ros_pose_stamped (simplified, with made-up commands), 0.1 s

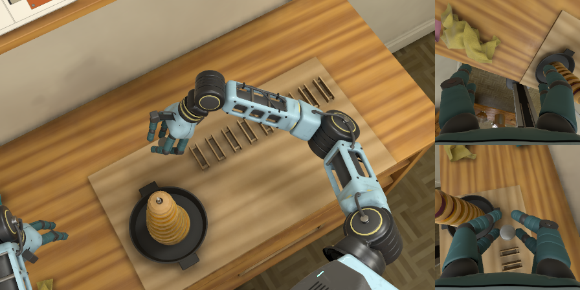R 588 -169 218, 33 52 -79, 85 -52 1, 13, tips 19 -16 129, 19 13 129, -19 21 131, -19 -21 131. L 596 203 293, 0 0 -100, 0 -100 0, 112, tips 19 66 131, 19 -66 131, -19 -66 131, -19 66 131. Base. Camera 145 127 1408, 25 -29 -92, -78 -62 -2
right_pose: {position: {x: 0.5880, y: -0.1695, z: 0.2183}, orientation: {x: -0.825, y: -0.462, z: -0.285, w: 0.155}}
right_gripper: {position: 0.0134}
right_thumb: {thumb_x: 0.0186, thumb_y: -0.0163, thumb_z: 0.1293}
right_index: {index_x: 0.0186, index_y: 0.0133, index_z: 0.1287}
right_middle: {middle_x: -0.0186, middle_y: 0.0210, middle_z: 0.1305}
right_ring: {ring_x: -0.0186, ring_y: -0.0208, ring_z: 0.1308}
left_pose: {position: {x: 0.5964, y: 0.2030, z: 0.2930}, orientation: {x: -1.000, y: -0.001, z: 0.002, w: 0.000}}
left_gripper: {position: 0.1117}
left_thumb: {thumb_x: 0.0186, thumb_y: 0.0661, thumb_z: 0.1310}
left_index: {index_x: 0.0186, index_y: -0.0661, index_z: 0.1310}
left_middle: {middle_x: -0.0186, middle_y: -0.0661, middle_z: 0.1310}
left_ring: {ring_x: -0.0186, ring_y: 0.0661, ring_z: 0.1310}
base: {forward: 0.0000, left: 0.0000, turn_left: 0.000}

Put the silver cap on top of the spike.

right_pose: {position: {x: 0.5532, y: -0.1266, z: 0.2707}, orientation: {x: -0.824, y: -0.464, z: -0.282, w: 0.159}}
right_gripper: {position: 0.0000}
right_thumb: {thumb_x: 0.0186, thumb_y: -0.0063, thumb_z: 0.1253}
right_index: {index_x: 0.0186, index_y: -0.0007, index_z: 0.1227}
right_middle: {middle_x: -0.0186, middle_y: -0.0010, middle_z: 0.1215}
right_ring: {ring_x: -0.0186, ring_y: 0.0012, ring_z: 0.1218}
left_pose: {position: {x: 0.5965, y: 0.2030, z: 0.2929}, orientation: {x: -1.000, y: -0.001, z: 0.001, w: 0.000}}
